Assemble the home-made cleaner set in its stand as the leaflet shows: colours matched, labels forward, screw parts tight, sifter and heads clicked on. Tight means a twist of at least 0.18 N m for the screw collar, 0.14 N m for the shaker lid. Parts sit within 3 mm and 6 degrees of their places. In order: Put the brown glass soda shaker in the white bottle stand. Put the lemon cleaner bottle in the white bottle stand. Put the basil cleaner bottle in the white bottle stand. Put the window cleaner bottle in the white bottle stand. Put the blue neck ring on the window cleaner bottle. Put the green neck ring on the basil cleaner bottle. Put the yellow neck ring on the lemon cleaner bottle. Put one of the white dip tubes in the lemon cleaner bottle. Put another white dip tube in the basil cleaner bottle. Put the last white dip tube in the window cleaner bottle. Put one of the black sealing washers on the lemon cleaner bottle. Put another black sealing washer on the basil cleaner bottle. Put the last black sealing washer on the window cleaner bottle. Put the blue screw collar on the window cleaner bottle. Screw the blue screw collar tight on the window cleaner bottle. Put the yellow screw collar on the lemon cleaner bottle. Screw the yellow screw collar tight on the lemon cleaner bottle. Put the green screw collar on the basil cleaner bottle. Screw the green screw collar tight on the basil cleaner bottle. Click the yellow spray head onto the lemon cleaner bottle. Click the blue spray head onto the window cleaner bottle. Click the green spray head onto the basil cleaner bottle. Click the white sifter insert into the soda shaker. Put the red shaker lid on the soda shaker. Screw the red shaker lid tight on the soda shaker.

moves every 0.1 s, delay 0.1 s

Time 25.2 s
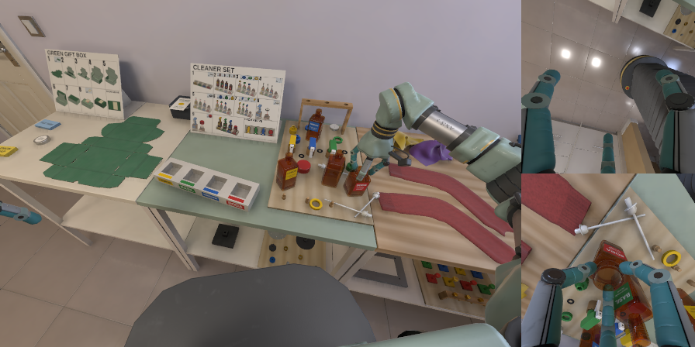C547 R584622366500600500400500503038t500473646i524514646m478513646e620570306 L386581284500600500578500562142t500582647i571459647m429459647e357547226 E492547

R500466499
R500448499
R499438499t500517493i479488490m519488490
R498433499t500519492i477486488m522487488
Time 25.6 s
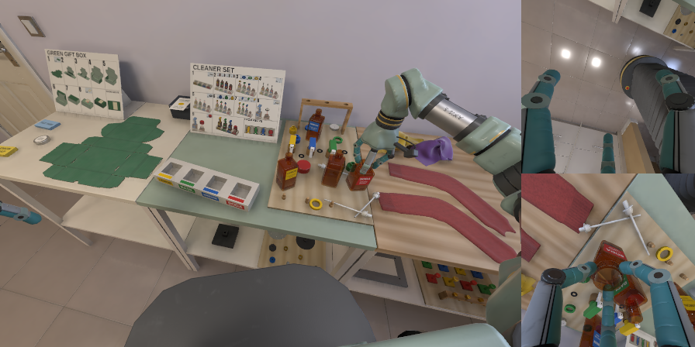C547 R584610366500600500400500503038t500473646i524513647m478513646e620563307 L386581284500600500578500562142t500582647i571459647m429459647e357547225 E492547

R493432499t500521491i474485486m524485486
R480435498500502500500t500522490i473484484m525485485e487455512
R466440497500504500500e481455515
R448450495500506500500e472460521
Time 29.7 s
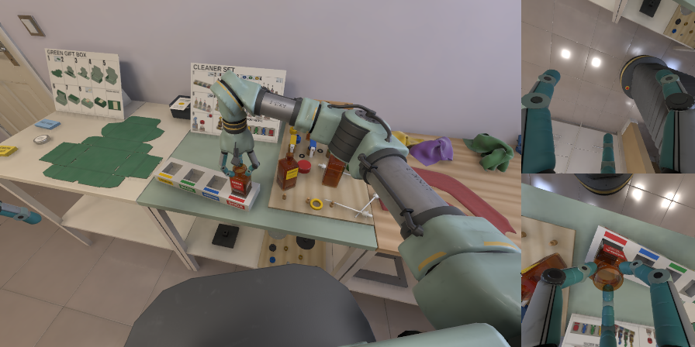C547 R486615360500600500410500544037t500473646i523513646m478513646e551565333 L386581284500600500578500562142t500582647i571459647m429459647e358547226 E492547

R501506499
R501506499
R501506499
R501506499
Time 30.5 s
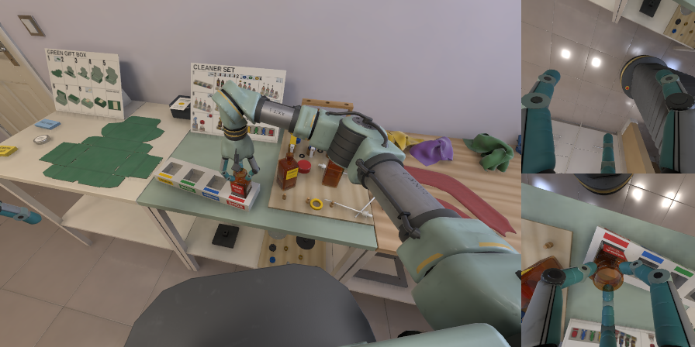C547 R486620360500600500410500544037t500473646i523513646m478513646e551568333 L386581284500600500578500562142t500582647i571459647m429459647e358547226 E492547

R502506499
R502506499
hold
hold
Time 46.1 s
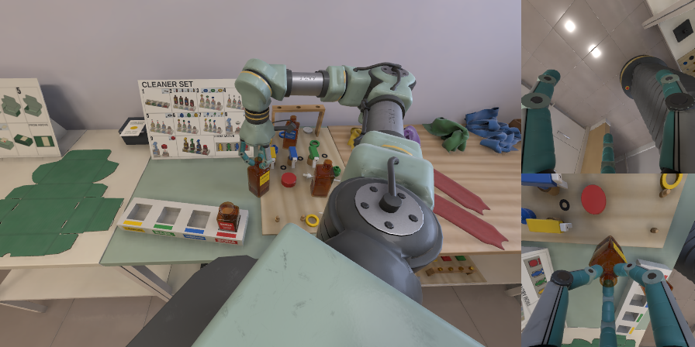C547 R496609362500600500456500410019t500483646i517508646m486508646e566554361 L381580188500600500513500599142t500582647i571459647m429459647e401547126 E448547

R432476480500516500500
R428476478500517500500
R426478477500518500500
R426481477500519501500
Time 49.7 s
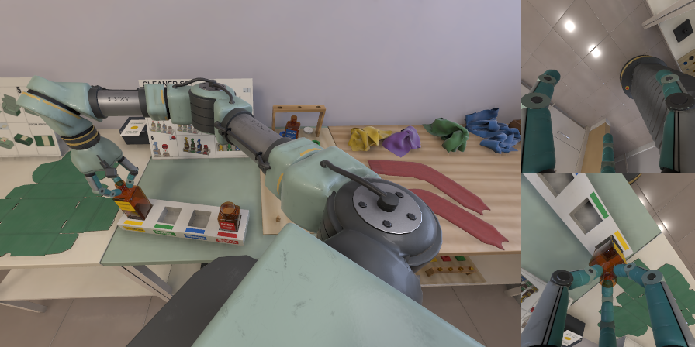C547 R409609337500600500405501469019t500483646i516509645m485507646e478559350 L382581188500600500513500599142t500582647i571459647m429459647e402547126 E448547

R502506500
R502506500
R502506500
hold
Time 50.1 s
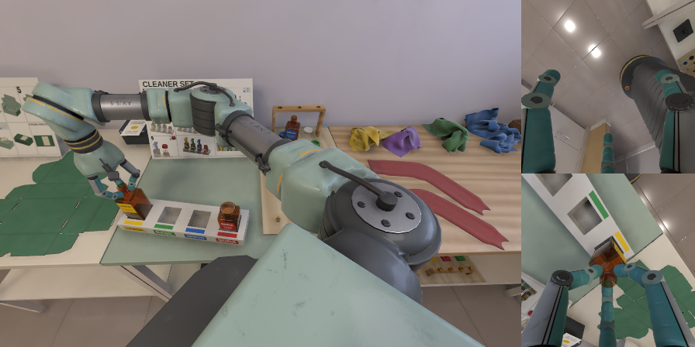C547 R409612337500600500405501469019t500483646i516509645m485507646e478561350 L382581188500600500513500599142t500582647i571459647m429459647e402547126 E448547

hold
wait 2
R501499500
hold
Rt501516492m517489490
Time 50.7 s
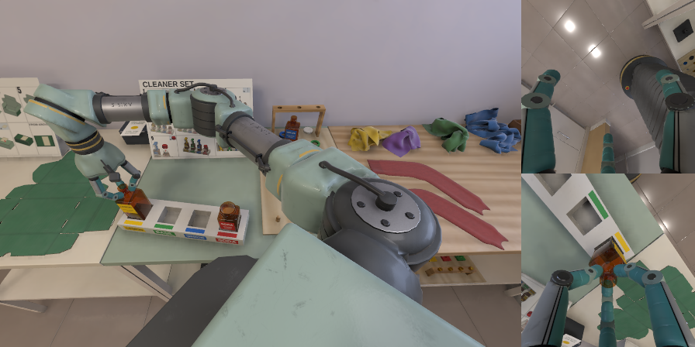C547 R409612337500600500405501469019t500483646i516509645m485507646e478561350 L382581188500600500513500599142t500582647i571459647m429459647e402547126 E448547

hold
Rt501514493i485491492m515491492
Rt500506497i494496497m506496497
Rt500499500i501500500m499500500
Rt500498500i501501500m498500500
Rt500497500i502502500m497501500
Rt500497500i503502500m497502500
Rt500494500i506504500m493505500
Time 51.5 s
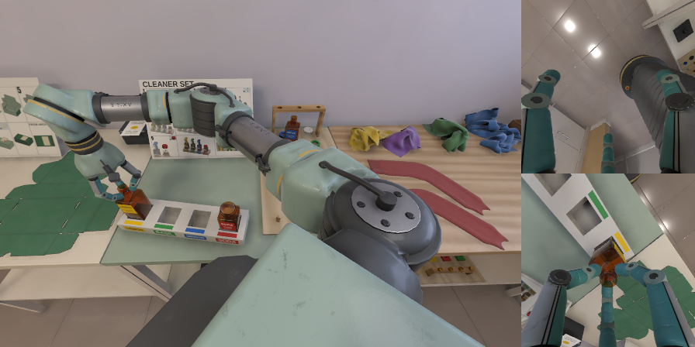C547 R409612337500600500405501469026t500479646i519511646m482509647e478561350 L382581188500600500513500599142t500582647i571459647m429459647e402547126 E448547

Ri506504500
Ri503502500m496503500
Ri500500501
R502498500m500501500
R505488501500499500500
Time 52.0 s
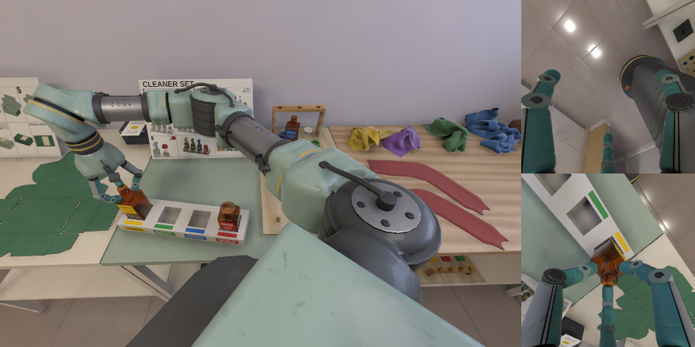C547 R409612337500600500405501469037t500474646i523513647m477513647e478561350 L382581188500600500513500599142t500582647i571459647m429459647e402547126 E448547

R509476502500497500500
R527472505500491501500
R548476509500484500500
R567486512500477500500
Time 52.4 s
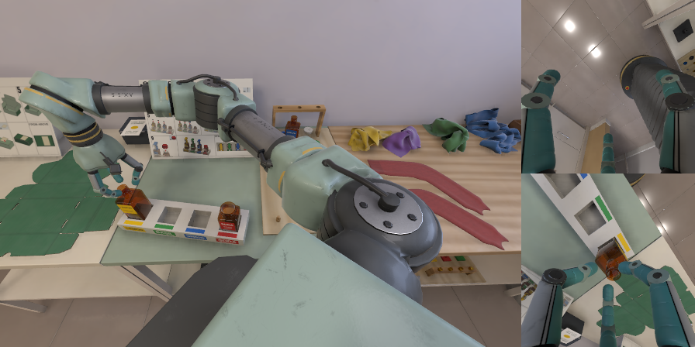C547 R415605338500600501407500462037t500474646i523513647m477513647e484557354 L382581188501600500513500599142t500582647i571459647m429459647e402547126 E448547

R577492513499473500500
R580496513499472500500
R581498513499471499500t500499501i501501500m499500500
R581499513500471499500
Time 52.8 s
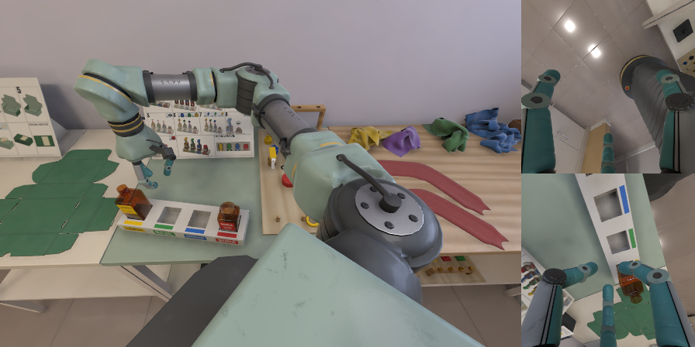C547 R439603342499600500423500437037t500474646i523513647m477513647e505555364 L382581188500600500513500599142t500582647i571459647m429459647e402547126 E448547

R581499513500471499500t500499500
R581499513500471499500
R580498513500472499500m499501500
R580498513500472499500
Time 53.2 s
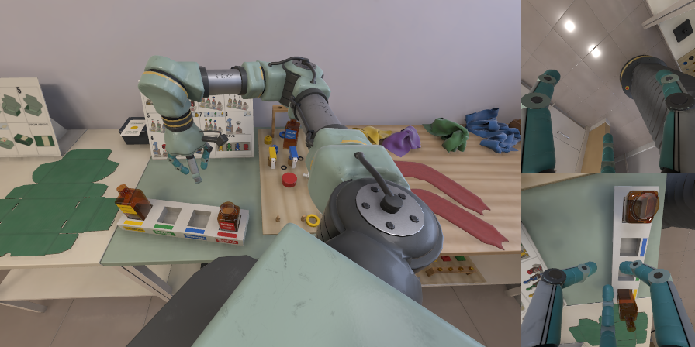C547 R464603347499600501446500416039t500473647i524514647m476513647e531554368 L382581188500600500513500599142t500582647i571459647m429459647e402547126 E448547

R580498513499472499500
R580498513499471499500
R580498513499471500500t500499500i501500500
R580498513500471500500
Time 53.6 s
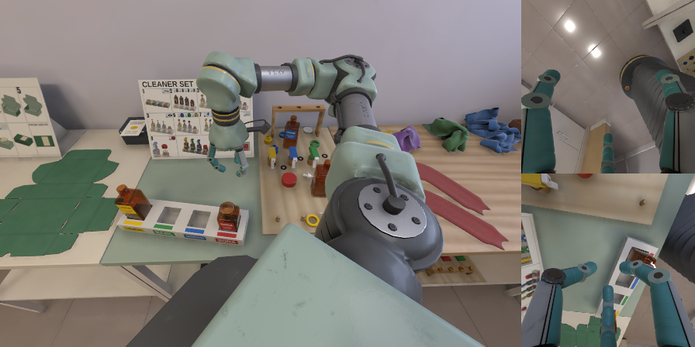C547 R489603351499600500475500403040t500472646i524514647m476514647e558553364 L382581188500600500513500599142t500582647i571459647m429459647e402547126 E448547

R580498513500471500500
R580498513500471499500
R579498513500471499500
R579498512500472499500
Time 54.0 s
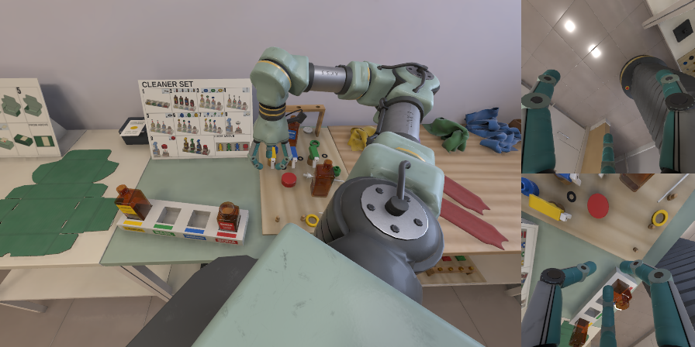C547 R514603356499600500507500400041t500472647i525514647m476514647e584553352 L381581188500600500513500599142t500582647i571459647m429459647e401547126 E448547

R578499512500472500500
R573499511500474500500
R566498510501476500500e543498451
R557498508501479499500e532497459
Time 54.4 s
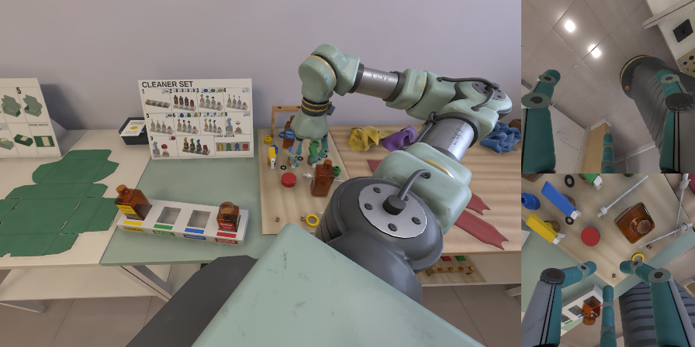C547 R537603360499600499535500406041t500472647i525514647m476514647e602554335 L381581189500600500513500599142t500582647i571459647m429459647e401547126 E448547

R548498507501482499500
R537498506500486499500
R528498504500490499500
R518499503500493500500
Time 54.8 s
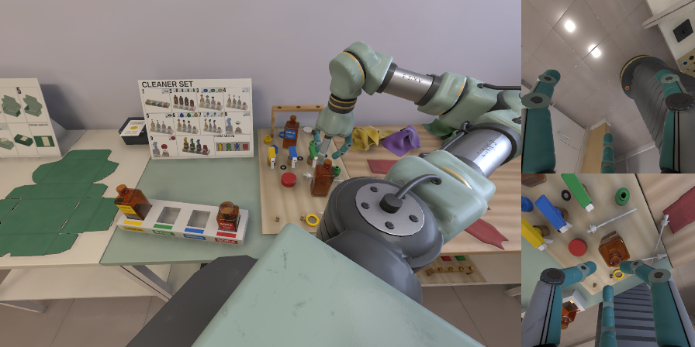C547 R550602363500600500550500414041t500472647i525514647m476514647e609552325 L381580189500600500513500599142t500582647i571459647m429459647e401547127 E448547

R510499501
hold
hold
hold
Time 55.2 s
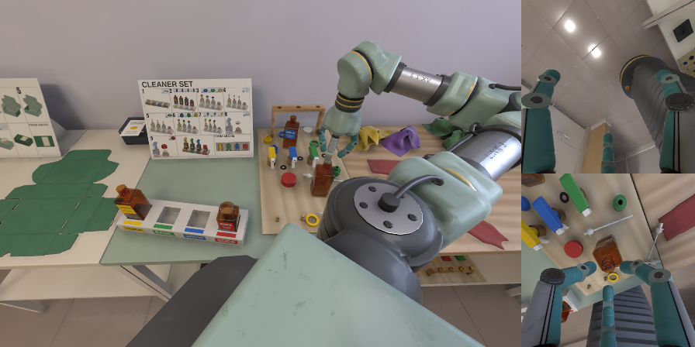C547 R553602363500600500553500415041t500472647i525514647m476514647e610552323 L381580189500600500513500599142t500582647i571459647m429459647e401547127 E448547

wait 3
R500499499
hold
hold
R500509498
R499520498
R500528498
R500528499
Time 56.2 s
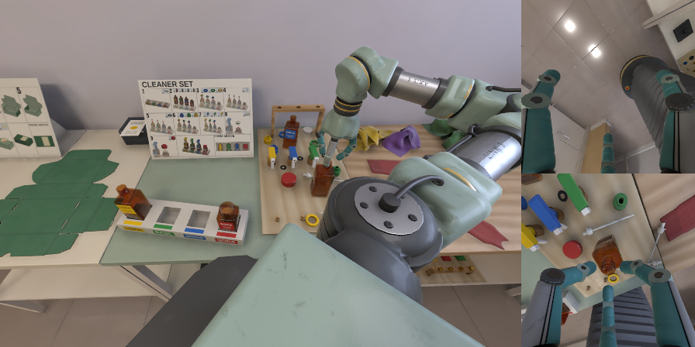C547 R552607363500600500553500415041t500472647i525514647m476514647e610553323 L381580189500600500513500599142t500582647i571459647m429459647e401547127 E448547

R501519499e500507501
Re500506500
hold
R500500499
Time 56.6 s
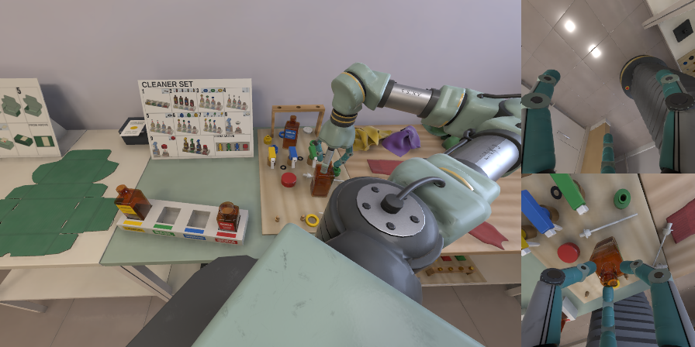C547 R552612363500600500553500415041t500472647i525514647m476514647e611555323 L381580189500600500513500599142t500582647i571459647m429459647e401547126 E448547

hold
Rt500504500i495498500m504498500
R501499499t500505500i494497500m505497500
Rt500505500
Rt500505500i494497500m505497500
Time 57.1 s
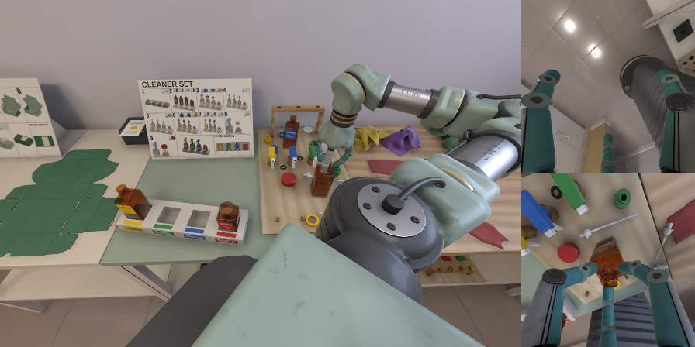C547 R552612363500600500553500415033t500476647i521512647m479512647e611555323 L381580189500600500513500599142t500582647i571459647m429459647e401547126 E448547

Rt500505500i495497500m505497500
Rt500505500i495497499m505497499
Rt500505500i499499499m505497500
Rt500499500m502499500
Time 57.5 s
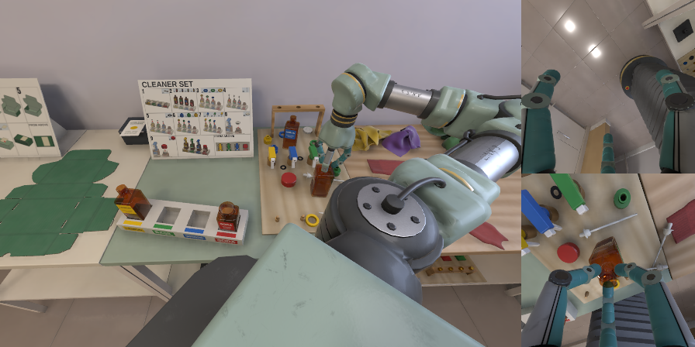C547 R552612363500600500553500415022t500481647i517510647m484509647e611555323 L381580189500600500513500599142t500582647i571459647m429459647e401547127 E448547

Rt500506497i490494495m508496496
Rt500511495i483490492m513492492
Rt500512495i483490492m514492492
Ri485491492
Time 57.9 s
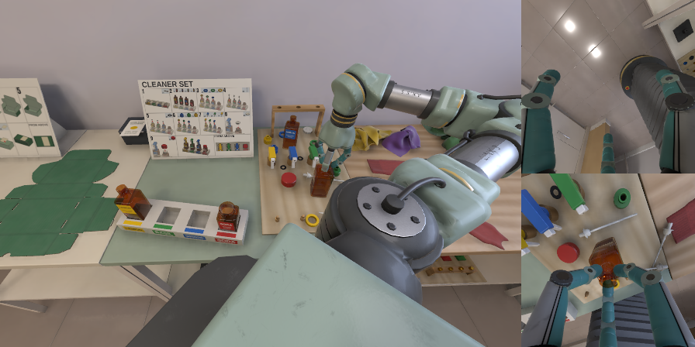C547 R552612363500600500553500415019t500482646i515509647m485508646e611555323 L381580189500600500513500599142t500582647i571459647m429459647e401547127 E448547

Rt500511495
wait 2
R496484499500502500500
R488470499500505500500
R466467498500512500500
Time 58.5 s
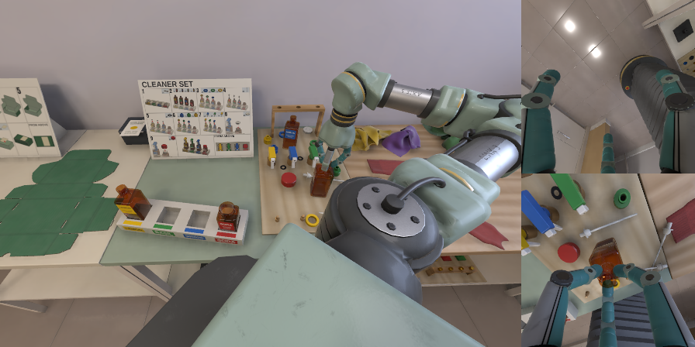C547 R551609363500600500552500415019t500482646i515509647m485508646e610554324 L381580189500600500513500599142t500582647i571459647m429459647e401547126 E448547

R444474496500519500500
R425485495500525500500t500513494i484490491m516492491
R418491495500528500500t500515493i482489489m518491490
R415493495500530500500t500516492i480488488m519490488
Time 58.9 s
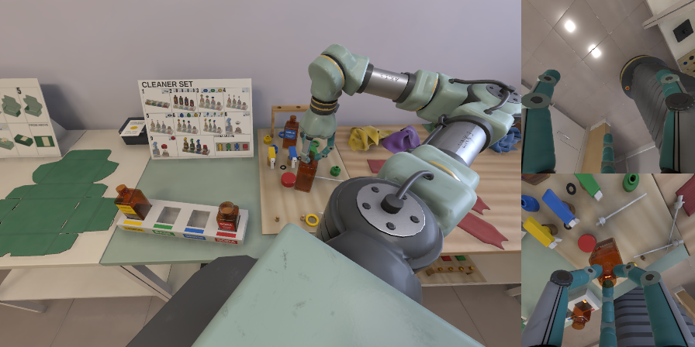C547 R531603362500600500531500405019t500482646i515509647m485508646e597554340 L381580189500600500513500599142t500582647i571459647m429459647e401547127 E448547

R416494493500530500500
R416494491500531500500i480487488
R416494489500531500500e417495546
R416494485500532500500e415495540
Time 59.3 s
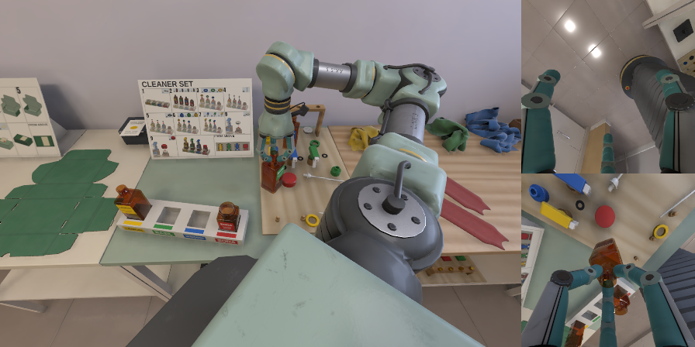C547 R504602359501600500498500400019t500482646i515509647m486508646e574553358 L381580188500600500513500599142t500582647i571459647m429459647e401547126 E448547

R417494483500532501500e414496532
R418495479501532501500e412499525
R419495476501532501500e409500517
R420495472500533500500
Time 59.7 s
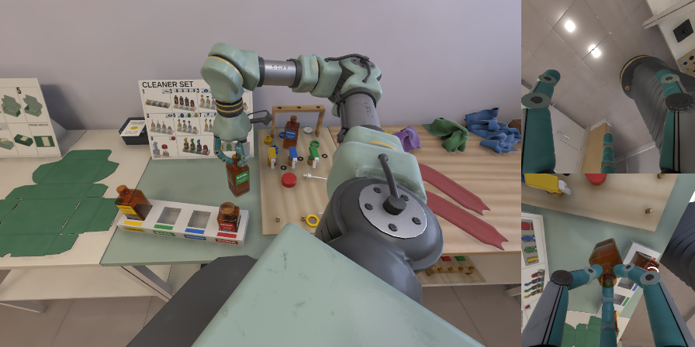C547 R478601353501600500464500407019t500482646i515509647m486508646e546553367 L382581188500600500513500599142t500582647i571459647m429459647e402547126 E448547

R421494469500533501500
R422494467500533501500
R425494465500532501500
R431495467500530501500
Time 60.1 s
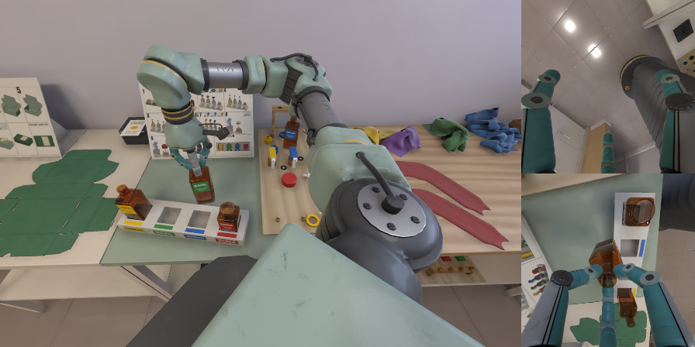C547 R453599343501600500433500426019t500482646i515509647m486508646e518553367 L382581188500600500513500599142t500582647i571459647m429459647e402547126 E448547

R439496470500527501500
R450498475500522501500
R461502481500518501500
R475506487500512501500
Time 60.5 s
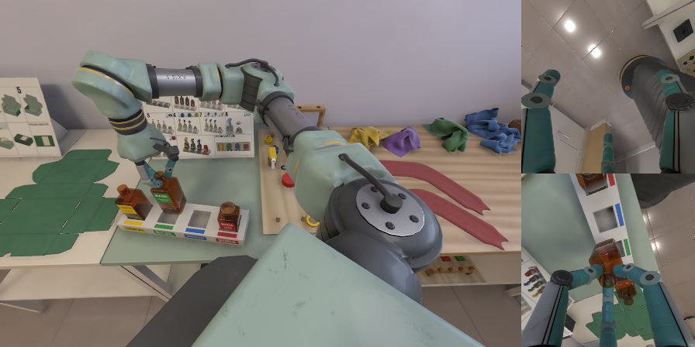C547 R435599335501600500416500446019t500482646i515509647m486508646e499555362 L382581188500600500513500599142t500582647i571459647m429459647e402547126 E448547

R487509493
R496508497
hold
hold
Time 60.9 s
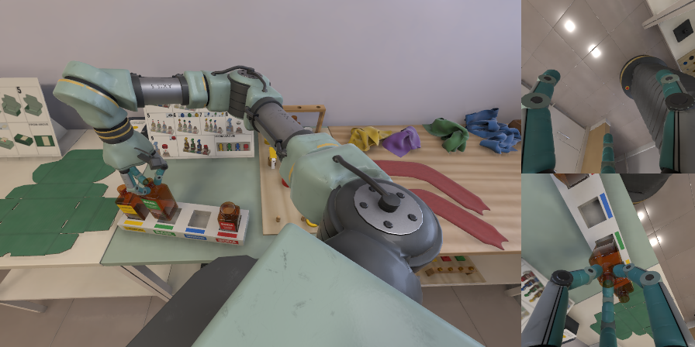C547 R431602333500600500413500451019t500482646i515509647m486508646e495557360 L382581188500600500513500599142t500582647i571459647m429459647e402547126 E448547

hold
hold
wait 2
R503498501i481486488m518490489
hold
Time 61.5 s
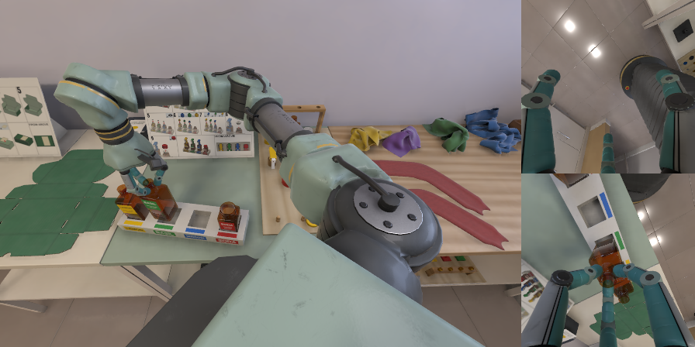C547 R431602333500600500413500451019t500482646i515509647m486508646e495557360 L382581188500600500513500599142t500582647i571459647m429459647e402547126 E448547

hold
R502498501
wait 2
R502499500
R503501499
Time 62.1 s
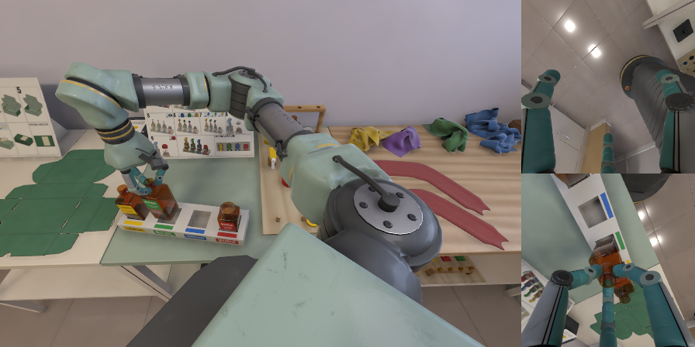C547 R432602333500600500413500451019t500482646i515508647m486508646e496557360 L382581188500600500513500599142t500582647i571459647m429459647e402547126 E448547

R504503498
R504505498
R504505498
R503506499
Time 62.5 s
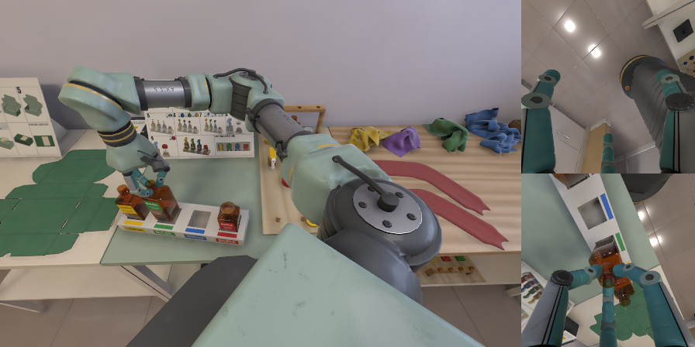C547 R432604333500600500413500451019t500482646i515508647m486508646e496558360 L382581188500600500513500599142t500582647i571459647m429459647e402547126 E448547

R502506500
R501506500
R501506500
R502506500
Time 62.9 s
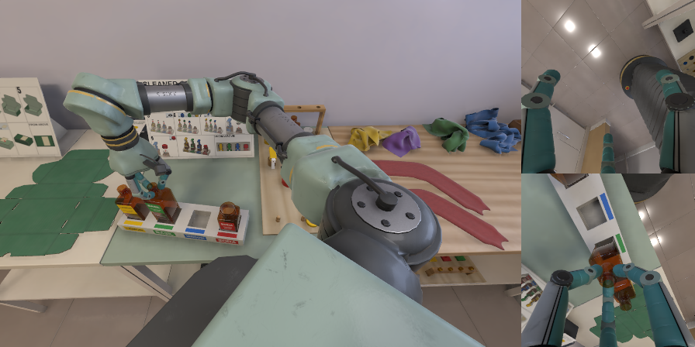C547 R432606333500600500413500451019t500482646i515508647m486508646e496560360 L382581188500600500513500599142t500582647i571459647m429459647e402547126 E448547

R502507500
R502507500
R502506500
R501506500i480488488m517488490
